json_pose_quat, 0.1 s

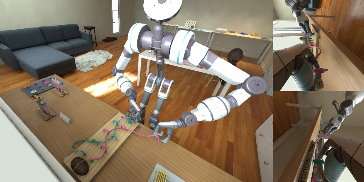R 480 44 43, 90 6 -43, 1 99 15, 4, tips 21 40 134, 27 73 135, 9 55 79. L 509 301 57, 82 0 -57, -1 100 -1, 3, tips 24 -39 134, 27 -71 136, 9 -55 82. Base. Camera 1014 422 813, -69 -43 -59, -57 82 5
{"right": {"position": [0.480, 0.044, 0.043], "rotation": [0.532, 0.044, 0.843, 0.064], "gripper": 0.004, "thumb": [0.021, 0.040, 0.134], "index": [0.027, 0.073, 0.135], "middle": [0.009, 0.055, 0.079]}, "left": {"position": [0.509, 0.301, 0.057], "rotation": [0.464, -0.004, 0.886, -0.002], "gripper": 0.003, "thumb": [0.024, -0.039, 0.134], "index": [0.027, -0.071, 0.136], "middle": [0.009, -0.055, 0.082]}, "base": [0.000, 0.000, 0.000]}

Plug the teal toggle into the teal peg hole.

{"right": {"rotation": [0.533, 0.044, 0.843, 0.064], "gripper": 0.005, "thumb": [0.021, 0.038, 0.133], "index": [0.027, 0.074, 0.134]}, "left": {"gripper": 0.000, "thumb": [0.025, -0.044, 0.132], "index": [0.028, -0.067, 0.134]}}
